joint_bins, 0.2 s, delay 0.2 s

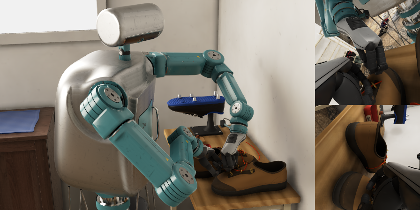R joints 54 13 -91 116 1 -76 8, 388 70 71, 65 -16 -74, 17 98 -6, 4, tips 18 33 106, 18 61 108, 6 43 74. L joints 94 39 -115 101 119 -37 -76, 426 96 73, 14 -7 -99, 37 93 -1, 0, tips 18 -40 106, 19 -50 108, 7 -45 63. Torso joints 300. Base. Camera 469 -1337 817, -20 92 -32, 98 21 -2

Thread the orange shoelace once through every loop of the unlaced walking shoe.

128 122 129 117 128 130 128 11 128 128 128 128 128 128 128 128 128 128 128 128 128 128 128 128 0 128 128 128 128 128 128 128 128 128 128 128 128 128
